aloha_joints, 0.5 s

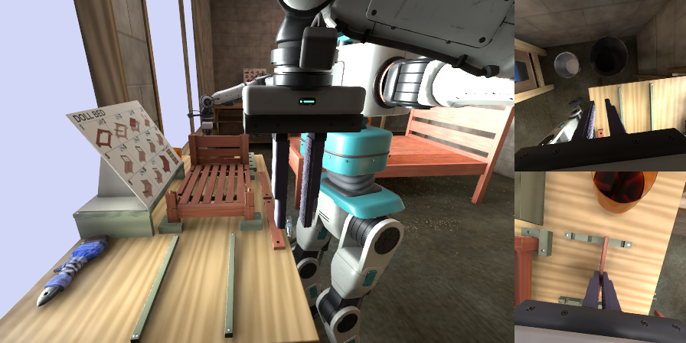R joints 72 85 -88 82 -89 74 13, 382 -583 69, 0 0 -100, -27 -96 0, 7. L joints 93 71 -77 104 -85 105 -70, 419 379 254, 0 0 -100, 97 -25 0, 24. Torso joints 396. Base. Camera 561 625 425, -32 -88 -36, -94 34 1
[1.623, 1.235, -1.340, 1.823, -1.479, 1.838, -1.225, 0.19, 1.264, 1.486, -1.534, 1.439, -1.561, 1.300, 0.220, 0.05, 0.396, 0.000, 0.000, 0.000]

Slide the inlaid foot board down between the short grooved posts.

[1.623, 1.235, -1.340, 1.823, -1.479, 1.837, -1.225, 0.19, 1.424, 1.480, -1.351, 1.646, -1.577, 1.647, 0.433, 0.00, 0.396, 0.000, 0.000, 0.000]
